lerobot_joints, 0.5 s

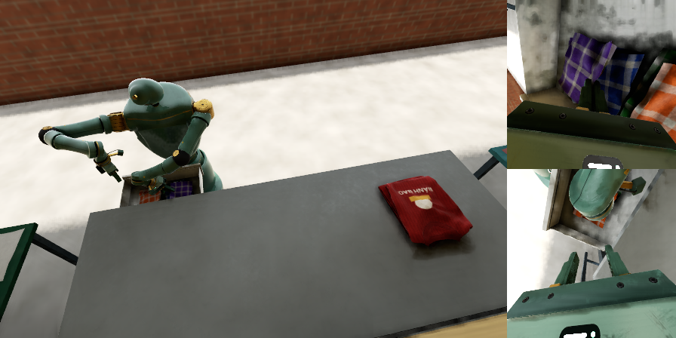R joints 138 61 -107 128 -106 110 -100, 422 -253 948, 0 -1 -100, 78 63 -1, 49. L joints 92 -23 -115 69 140 -137 150, 387 -37 708, 1 65 -76, 4 -76 -65, 3. Torso joints 185. Base. Camera 1302 377 1955, -62 7 -78, 16 99 -4
{"right_j1.pos": 138.3, "right_j2.pos": 60.6, "right_j3.pos": -107.2, "right_j4.pos": 127.7, "right_j5.pos": -106.4, "right_j6.pos": 109.7, "right_j7.pos": -99.7, "right_grip.pos": 45, "left_j1.pos": 91.8, "left_j2.pos": -23.3, "left_j3.pos": -115.4, "left_j4.pos": 68.6, "left_j5.pos": 139.6, "left_j6.pos": -137.0, "left_j7.pos": 149.5, "left_grip.pos": 3, "t1.pos": 184.9, "forward.pos": 0.0, "left.pos": 0.0, "turn_left.pos": 0.0}

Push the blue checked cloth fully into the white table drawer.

{"right_j1.pos": 138.3, "right_j2.pos": 60.6, "right_j3.pos": -107.2, "right_j4.pos": 127.7, "right_j5.pos": -106.4, "right_j6.pos": 109.7, "right_j7.pos": -99.7, "right_grip.pos": 45, "left_j1.pos": 84.0, "left_j2.pos": -23.3, "left_j3.pos": -107.0, "left_j4.pos": 64.6, "left_j5.pos": 141.1, "left_j6.pos": -153.7, "left_j7.pos": 160.2, "left_grip.pos": 0, "t1.pos": 184.8, "forward.pos": 0.0, "left.pos": 0.0, "turn_left.pos": 0.0}
